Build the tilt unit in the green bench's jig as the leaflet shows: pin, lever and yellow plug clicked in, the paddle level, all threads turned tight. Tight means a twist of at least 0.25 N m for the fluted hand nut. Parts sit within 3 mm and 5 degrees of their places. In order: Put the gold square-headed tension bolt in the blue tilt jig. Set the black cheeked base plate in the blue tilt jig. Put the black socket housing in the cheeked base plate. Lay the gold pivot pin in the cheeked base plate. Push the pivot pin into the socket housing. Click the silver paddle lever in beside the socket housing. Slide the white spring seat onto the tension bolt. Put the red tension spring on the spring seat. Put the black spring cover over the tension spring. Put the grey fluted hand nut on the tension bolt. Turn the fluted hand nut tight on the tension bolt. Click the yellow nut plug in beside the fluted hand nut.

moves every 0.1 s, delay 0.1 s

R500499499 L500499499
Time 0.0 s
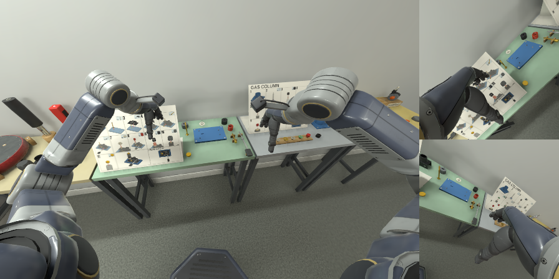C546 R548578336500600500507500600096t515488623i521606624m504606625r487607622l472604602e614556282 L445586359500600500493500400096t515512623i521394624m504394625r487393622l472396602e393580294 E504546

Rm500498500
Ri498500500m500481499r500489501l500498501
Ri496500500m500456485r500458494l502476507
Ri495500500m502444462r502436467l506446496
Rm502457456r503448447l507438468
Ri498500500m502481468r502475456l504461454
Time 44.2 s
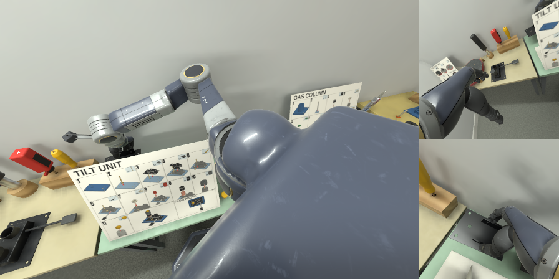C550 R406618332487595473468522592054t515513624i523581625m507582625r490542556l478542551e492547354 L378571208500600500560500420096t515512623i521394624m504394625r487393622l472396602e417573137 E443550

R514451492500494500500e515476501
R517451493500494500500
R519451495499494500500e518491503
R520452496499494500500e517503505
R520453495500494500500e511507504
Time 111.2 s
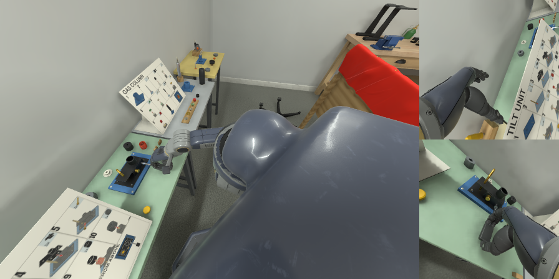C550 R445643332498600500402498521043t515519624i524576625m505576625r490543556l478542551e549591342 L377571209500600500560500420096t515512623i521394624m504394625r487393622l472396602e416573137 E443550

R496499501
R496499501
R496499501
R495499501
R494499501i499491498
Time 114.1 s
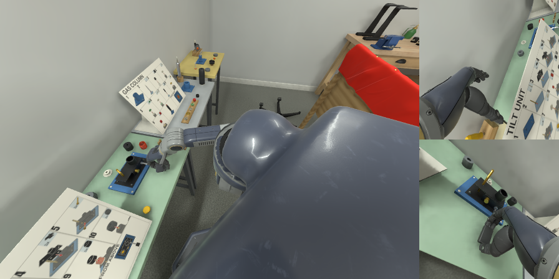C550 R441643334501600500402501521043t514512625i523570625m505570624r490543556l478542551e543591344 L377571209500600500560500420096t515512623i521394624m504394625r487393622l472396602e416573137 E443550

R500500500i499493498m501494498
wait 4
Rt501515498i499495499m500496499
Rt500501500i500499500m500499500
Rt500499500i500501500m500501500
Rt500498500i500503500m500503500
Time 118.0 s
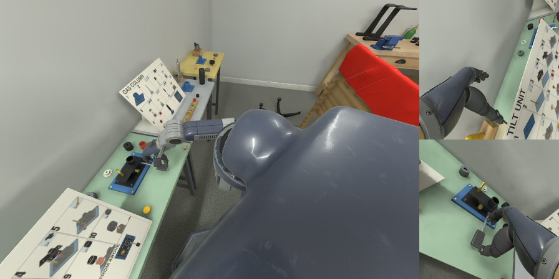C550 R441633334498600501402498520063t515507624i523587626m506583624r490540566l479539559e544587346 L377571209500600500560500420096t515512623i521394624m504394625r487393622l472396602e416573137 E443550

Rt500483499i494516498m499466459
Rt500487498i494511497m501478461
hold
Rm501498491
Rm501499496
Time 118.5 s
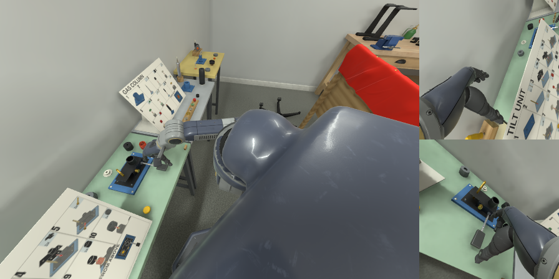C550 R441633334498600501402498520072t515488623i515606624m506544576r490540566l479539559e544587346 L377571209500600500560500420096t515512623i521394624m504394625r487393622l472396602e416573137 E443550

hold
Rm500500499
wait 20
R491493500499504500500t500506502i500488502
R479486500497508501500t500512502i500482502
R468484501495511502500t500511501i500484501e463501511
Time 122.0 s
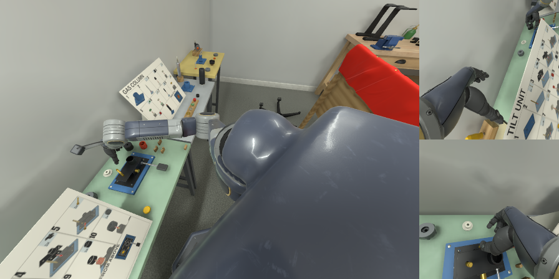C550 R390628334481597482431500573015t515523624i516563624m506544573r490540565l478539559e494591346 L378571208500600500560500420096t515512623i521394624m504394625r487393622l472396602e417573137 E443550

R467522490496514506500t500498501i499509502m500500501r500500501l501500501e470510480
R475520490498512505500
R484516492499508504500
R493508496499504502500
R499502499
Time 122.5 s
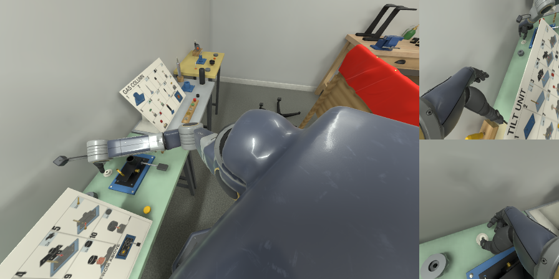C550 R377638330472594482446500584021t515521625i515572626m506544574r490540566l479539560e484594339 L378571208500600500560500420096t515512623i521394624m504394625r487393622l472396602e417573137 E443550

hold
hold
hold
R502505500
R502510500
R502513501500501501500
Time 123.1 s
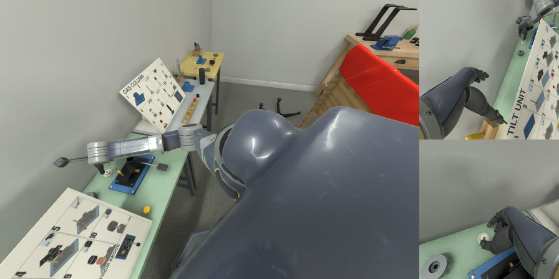C550 R377640330471594482446500584022t515521625i515572626m506544574r490540566l479539560e483596337 L378571208500600500560500420096t515512623i521394624m504394625r487393622l472396602e417573137 E443550

R502514501
R501514500500500500500
R501513500
R501509500e499500499
R501506500
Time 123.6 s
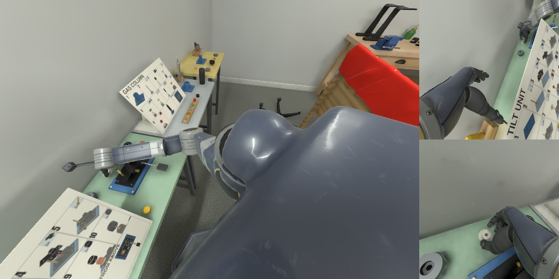C550 R377648330471594482446500584022t515521625i515572626m506544574r490540566l479539560e484598336 L378571208500600500560500420096t515512623i521394624m504394625r487393622l472396602e417573137 E443550

R502503500
hold
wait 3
Rt500507500i500494500
hold
Ri500494500
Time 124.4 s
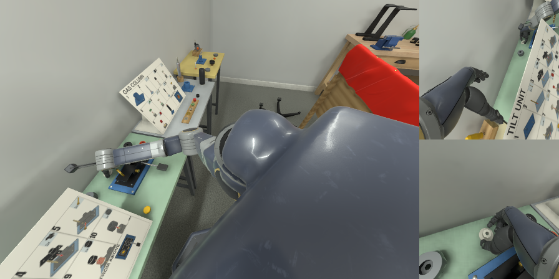C550 R377649330471594482447500585018t516524625i515569626m506544574r490540566l479539560e484598336 L378571208500600500560500420096t515512623i521394624m504394625r487393622l472396602e417573137 E443550

Rt500502499i500497499
Rt500507498i501492498m500500499r500500499l500500499
Rt500510497i501489497m500500497r500500497l500500497
Rt500510498i501490498
Rm500500497r500500497
Rt500509498i501491498m500500497r500500497l501501498
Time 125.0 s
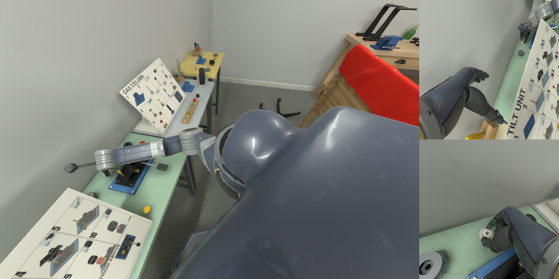C550 R377648330471594482447500585010t516529624i516564625m507544572r490540563l479539557e484598336 L378571208500600500560500420096t515512623i521394624m504394625r487393622l472396602e417573137 E443550

Rt500510497i501490497m500500497l501501498
Rm500500497r500500497l501501498
R501499500m500500497r500500497l500500498
R501496500m500500497l500500498
R502488500t500509498i501492498m500500497r500501497l500500498
R504478500t500505499i501495499m500500497l500501498
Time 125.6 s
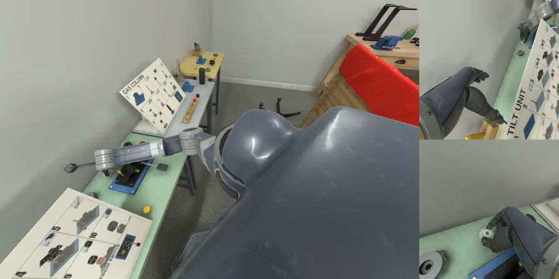C550 R377647330471594482447500584010t516529624i515564625m507544566r490540559l479540553e484598336 L378571208500600500560500420096t515512623i521394624m504394625r487393622l472396602e417573137 E443550

R511468499t500504499i501496499m500501499r499502499l500501499
R522461498m500500501r499501501l500500501e513491514
R530459496e517491516
R533459494t500505499i500494498e517493514
R535462491t500507499i500493498m500501500r500501500e517495511
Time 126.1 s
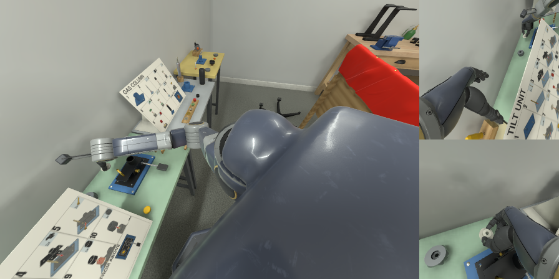C550 R385630329470594482447499585010t516529624i516564625m507544565r490542558l478541553e489595341 L378571208500600500560500420096t515512623i521394624m504394625r487393622l472396602e417573137 E443550

R538467487i501492498m500501499r500501498l500501499e517496509
R536477485t500509498i501491498m500501498l500501498e515499506
R529491484t501510497i502490497e512503502
R519499488
R508501495m500500499
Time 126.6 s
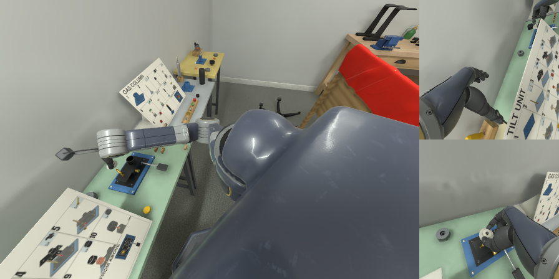C550 R404616321470594482447499585010t516529624i515564625m507545564r490543557l478542551e499595345 L378571208500600500560500420096t515512623i521394624m504394625r487393622l472396602e416573137 E443550

Rt500508498i501492498r500501499
Rt500505499i500495499
R501499500t500503499i500496499m500500502r500500501l501500501
Rm500499503r500499502l501499502
Rr500499503
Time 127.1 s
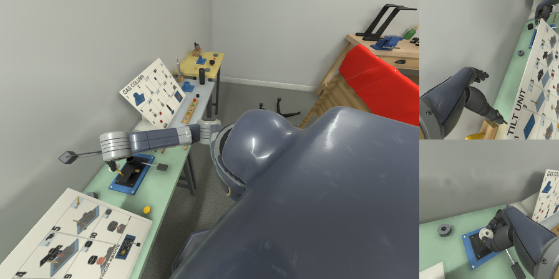C550 R405617320471594482447500585010t516529624i515564625m507545563r490543556l478542551e499595345 L378571208500600500560500420096t515512623i521394624m504394625r487393622l472396602e417573137 E443550

hold
hold
R501501500
R501503500500500501500
R502505500499500501500
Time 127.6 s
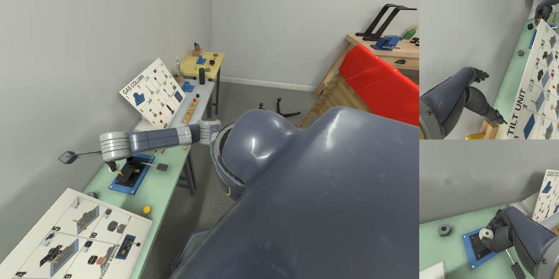C550 R405617320470594482447499585010t516529624i515564625m507544566r490542559l479541553e499595345 L378571208500600500560500420096t515512623i521394624m504394625r487393622l472396602e417573137 E443550

R502505500499500501500
R502505500499500501500
R501505500
R501505500
R501504500
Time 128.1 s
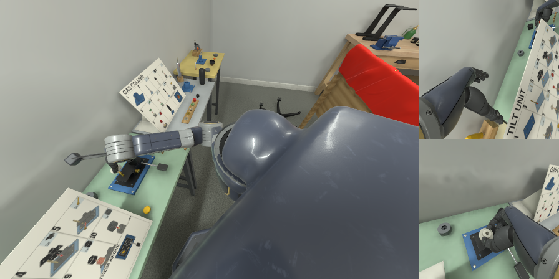C550 R405620320469593480447500584010t516529624i515564625m507544566r490542559l479541553e501598344 L378571208500600500560500420096t515512623i521394624m504394625r487393622l472396602e417573137 E443550

R501503500
R501503500
R502504500
R502504500
R501504500
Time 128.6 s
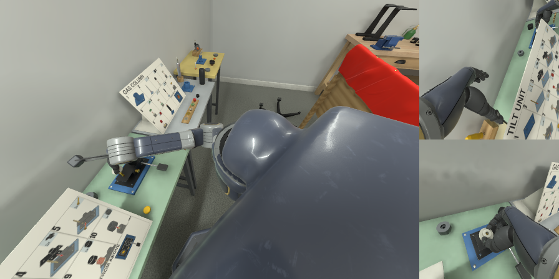C550 R405622320470593480446500584010t516529624i515564625m507544566r490542559l479541553e502599343 L378571208500600500560500420096t515512623i521394624m504394625r487393622l472396602e417573137 E443550

R501503500
hold
hold
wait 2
R501508500
R501517500e507506498
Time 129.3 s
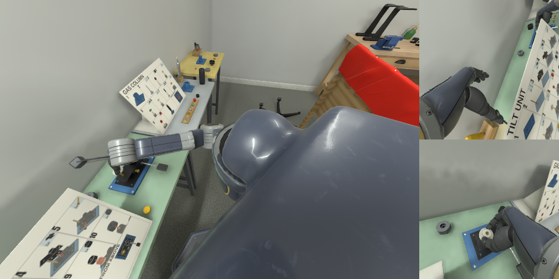C550 R405624320469593480447500585010t516529624i515564625m507544566r490542559l479541553e502599343 L378571208500600500560500420096t515512623i521394624m504394625r487393622l472396602e417573137 E443550

R501521500e508507497
R501520501500500501500e507508496
R501515500
R501510500
R501507501
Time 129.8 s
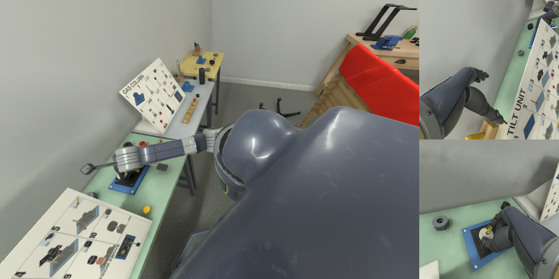C550 R405634320469593480446500584010t516529624i515564625m507544566r490542559l479541553e506603341 L378571208500600500560500420096t515512623i521394624m504394625r487393622l472396602e416573137 E443550

R502505500
hold
R501501500t500504499m500500501
R501501500t500506499i501495499
Ri501494498m500501499r500500499l500500499
Rt500508498i501492498r500500498l500501499
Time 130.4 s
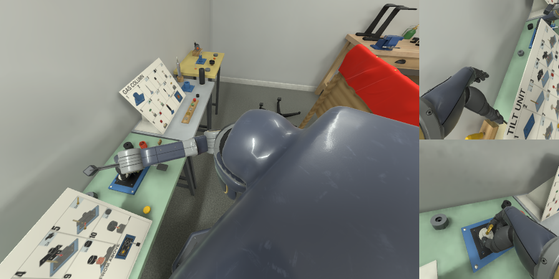C550 R405635320469593481446500584010t516529624i516564625m507544566r490542559l478541553e506604340 L377571209500600500560500420096t515512623i521394624m504394625r487393622l472396602e416573137 E443550

Rt500509498m500501498r500501498l500501498
Rt500510497i501490497m500500498r500501498
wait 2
Rt500505499i501496499m499500502r500499501l500499501
Rt500495500i500506500m500497504r500500504l501497503
Rt500488500i500513500m500499506r500498505l501498505
Rt499486500i499515500m500500505r500498508
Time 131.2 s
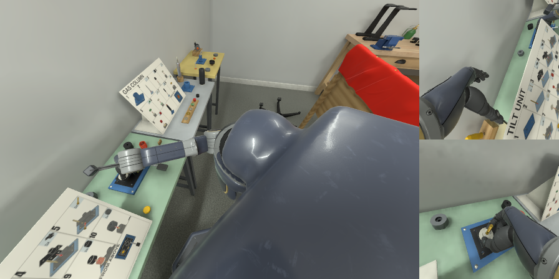C550 R405636320469593481446500584015t516526624i516568625m507542567r490542560l479539554e506604340 L377571209500600500560500420096t515512623i521394624m504394625r487393622l472396602e416573137 E443550

Rt499487500m500500506l500500503
Rt499494500i499504500m499500505
Rl500500502
Rt500500501i500499501m500501502
Rt500502500l500500502
R501499500t500502500
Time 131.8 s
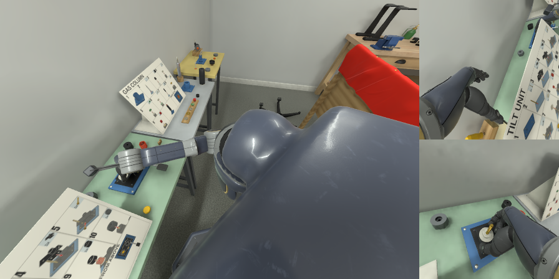C550 R405636320469593480446500584032t515514624i515578626m506544574r490540566l478539558e506604340 L378571208500600500560500420096t515512623i521394624m504394625r487393622l472396602e416573137 E443550

R501497500
R501492500i500499499
R501481500
R501471500e491486509
R501466501500498499500i500501500
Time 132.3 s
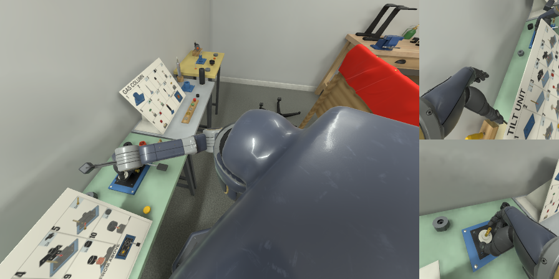C550 R405630320469593480446500584030t515516624i515577625m506544574r490540566l478539559e505603341 L378571208500600500560500420096t515512623i521394624m504394625r487393622l472396602e416573137 E443550

R501468503500495499500
R502479509502487497500
R504491516504479495500
R505498521505475495500e518482514
R504500525505474496500e518482513
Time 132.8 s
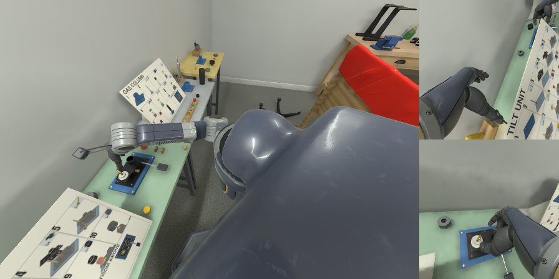C550 R406619325480595478428501569030t515516624i515578625m506544574r490540566l478539559e505594347 L378571208500600500560500420096t515512623i521394624m504394625r487393622l472396602e417573137 E443550

R504503529505474496500e515484510
R503505532506475497500e512486508
R503507534507475498500
R503510537507474498500
R502512539507474499500
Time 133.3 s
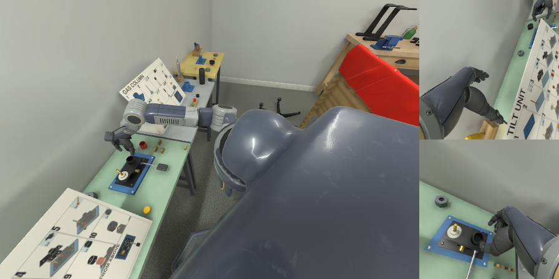C550 R408622343496599483404501527030t515516624i515578625m506544574r490540566l478539559e513585353 L378571208500600500560500420096t515512623i521394624m504394625r487393622l472396602e417573137 E443550

R502514540508474500500
R501517539508474501500
R501519537507475501500
R501517529506479501500
R500513520505485502500
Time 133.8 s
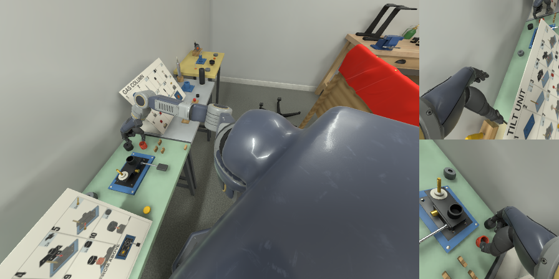C550 R409632365501600496403500476030t515516624i515578625m506544574r490540566l478539559e506585352 L378571208500600500560500420096t515512623i521394624m504394625r487393622l472396602e417573137 E443550

R501507510503492501500
hold
R501499500
hold
hold
R501504500501501501500
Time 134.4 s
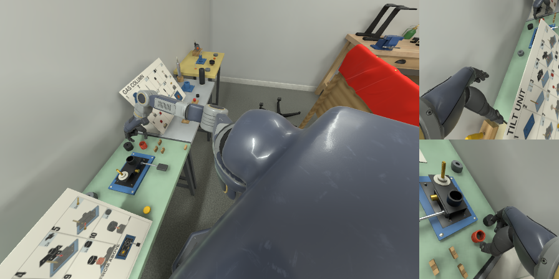C550 R409634368501600499405500470030t515516624i515578625m506544574r490540566l478539559e504585352 L378571208500600500560500420096t515512623i521394624m504394625r487393622l472396602e417573137 E443550

R501510500
R501513500e499502499
R501514499501500500500e499502499
R501514499
R501513500
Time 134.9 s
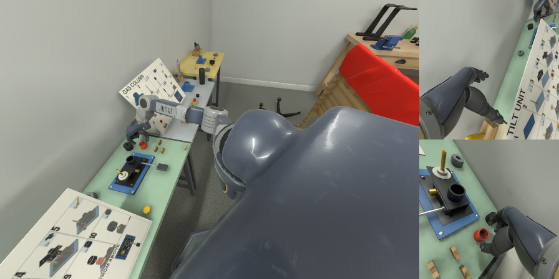C550 R409641368500600501405500470030t515516624i515578625m506544574r490540566l478539559e504587351 L378571208500600500560500420096t515512623i521394624m504394625r487393622l472396602e417573137 E443550

R501509500
R501506499
hold
hold
hold
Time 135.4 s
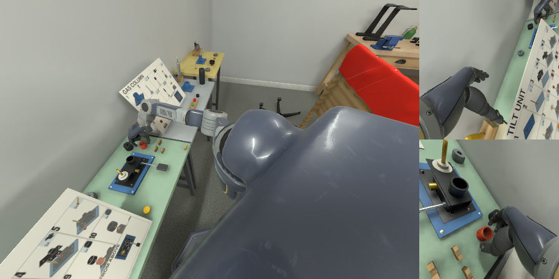C550 R409644368500600501405500470030t515516624i515578625m506544574r490540566l478539559e504589350 L378571208500600500560500420096t515512623i521394624m504394625r487393622l472396602e417573137 E443550

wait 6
Rt500504500i500495500
hold
Rt500504500
Rt500504500i500495500
hold
R501499499t500503500i500496500
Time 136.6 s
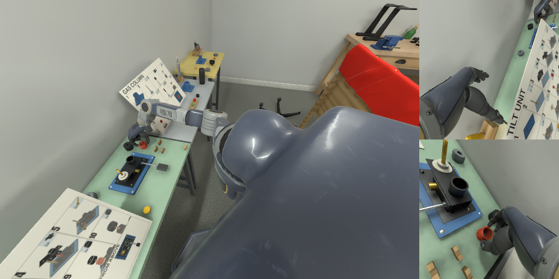C550 R409644368500600501405500470022t515521624i515572625m506544574r490540566l478539559e504589350 L378571208500600500560500420096t515512623i521394624m504394625r487393622l472396602e417573137 E443550

Rt500503500i500496500
Rt500504500i500496500
Rt500501500i500499500
Rt501504499i501495499m500500499r500500499l501500499
Rt501507498i501492498m500500497r500500497l501501497
hold
Rt500509499i501491498m500500497r500500497
Rm500500497r500500497l500500498
Rt500509499m500500497l500500498
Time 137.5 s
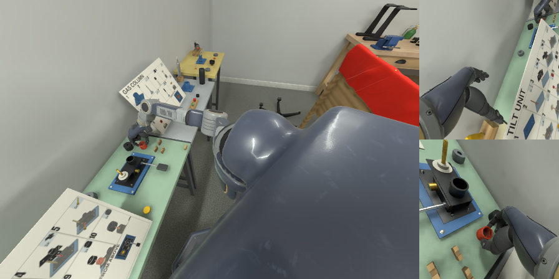C550 R409644368500600501405500470018t515523624i515568625m507544571r490540563l479540556e504589350 L378571208500600500560500420096t515512623i521394624m504394625r487393622l472396602e417573137 E443550

Rm500500497r500500497l500501498
Ri501491498m500500497r500500497l500501498
R501498500t501510498m500500497l500501498
R501495500m500500497r500501497l500501498
R501487498i501490498m500500497l500501498
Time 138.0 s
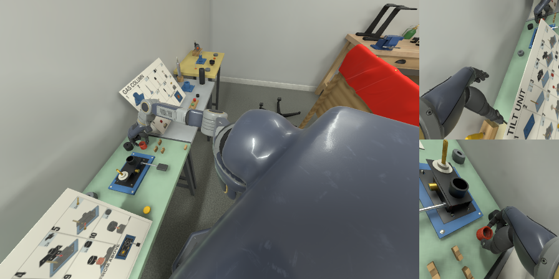C550 R409644368500600501405500470017t515523624i515568625m507544567r490540559l478541553e504589350 L378571208500600500560500420096t515512623i521394624m504394625r487393622l472396602e417573137 E443550

R501477495
R500470485m500501498r499501499
R498466471t501511498i502489498
R498467460i502489497r500502499e506488506
R497469456e503488505
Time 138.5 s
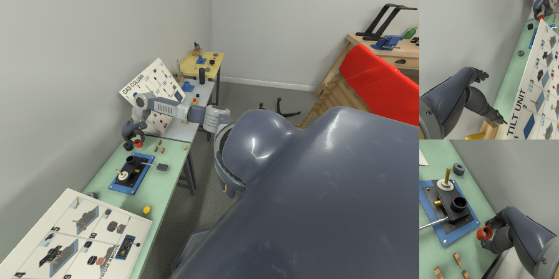C550 R408630359500600501405500470018t515524624i515568625m507545563r490542556l478542551e507584353 L378571208500600500560500420096t515512623i521394624m504394625r487393622l472396602e417573137 E443550

R497472454e498489504
R497474452
R497478451
R497480450
R497485455e486491500
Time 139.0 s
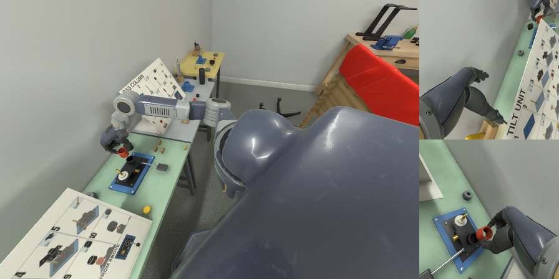C550 R406616333500600501404500470018t515523624i515567625m507545563r490543556l478542551e504579354 L378571208500600500560500420096t515512623i521394624m504394625r487393622l472396602e417573137 E443550

R498491465e488492500
R499496478
hold
R501499499
hold
